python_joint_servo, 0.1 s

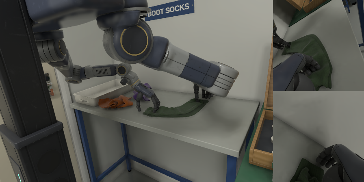R joints 28 62 -82 65 30 -58 54, 666 -163 21, 7 -1 -100, 99 -12 7, 57, tips 15 7 124, 21 80 125, 4 79 125, -13 80 121, -28 82 109. L joints 41 59 -97 103 57 -58 1, 412 20 21, -3 6 -100, -45 89 7, 64, tips 15 -9 124, 21 -86 125, 4 -89 125, -12 -85 121, -28 -87 109. Torso joints 605. Base. Camera -247 -522 384, 71 64 -29, 64 -76 -11
right.servo_j([0.494, 1.090, -1.425, 1.141, 0.518, -1.006, 0.940])
right.gripper.move(0.057)
right.move_thumb(0.015, 0.007, 0.124)
right.move_index(0.021, 0.080, 0.125)
right.move_middle(0.004, 0.079, 0.125)
right.move_ring(-0.013, 0.080, 0.121)
right.move_little(-0.028, 0.082, 0.109)
left.servo_j([0.708, 1.022, -1.694, 1.797, 0.994, -1.009, 0.020])
left.gripper.move(0.064)
left.move_thumb(0.015, -0.009, 0.124)
left.move_index(0.021, -0.086, 0.125)
left.move_middle(0.004, -0.089, 0.125)
left.move_ring(-0.012, -0.085, 0.121)
left.move_little(-0.028, -0.087, 0.109)
torso.move(0.605)
base.move(0.000, 0.000, 0.000)

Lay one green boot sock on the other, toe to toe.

right.servo_j([0.498, 1.120, -1.401, 1.164, 0.543, -1.045, 0.920])
right.gripper.move(0.052)
right.move_thumb(0.015, 0.012, 0.124)
right.move_index(0.021, 0.080, 0.126)
right.move_little(-0.027, 0.081, 0.109)
left.servo_j([0.715, 1.041, -1.676, 1.825, 1.013, -1.036, 0.029])
left.gripper.move(0.061)
left.move_thumb(0.015, -0.009, 0.125)
left.move_index(0.021, -0.083, 0.126)
left.move_middle(0.004, -0.086, 0.126)
